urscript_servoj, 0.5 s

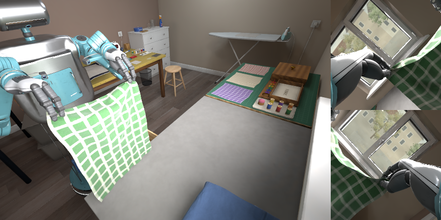R joints 63 14 -24 97 12 -78 18, 661 -159 1227, 56 1 -83, 82 14 55, 0, tips 18 44 122, 24 59 124, 4 58 125. L joints 68 10 -33 94 8 -80 27, 660 97 1226, 55 0 -83, -83 14 -55, 0, tips 17 -47 123, 22 -60 126, 5 -56 123. Torso joints 358. Base. Camera 1112 -224 1461, -54 61 -58, 78 63 -7
servoj([1.1070, 0.2433, -0.4174, 1.6994, 0.2139, -1.3664, 0.3148]) # right
rq_move(255) # right
set_thumb([0.018, 0.044, 0.122]) # right
set_index([0.024, 0.059, 0.124]) # right
set_middle([0.004, 0.058, 0.125]) # right
servoj([1.1844, 0.1700, -0.5840, 1.6376, 0.1362, -1.3914, 0.4700]) # left
rq_move(255) # left
set_thumb([0.017, -0.047, 0.123]) # left
set_index([0.022, -0.060, 0.126]) # left
set_middle([0.005, -0.056, 0.123]) # left
set_torso([0.358])
set_base([0.000, 0.000, 0.0000])

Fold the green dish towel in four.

servoj([1.1075, 0.2432, -0.4174, 1.6998, 0.2140, -1.3673, 0.3148]) # right
set_thumb([0.021, 0.076, 0.103]) # right
set_index([0.020, 0.037, 0.114]) # right
set_middle([0.005, 0.044, 0.118]) # right
servoj([1.1849, 0.1699, -0.5838, 1.6380, 0.1364, -1.3923, 0.4699]) # left
set_thumb([0.021, -0.082, 0.100]) # left
set_index([0.019, -0.030, 0.111]) # left
set_middle([0.005, -0.047, 0.119]) # left
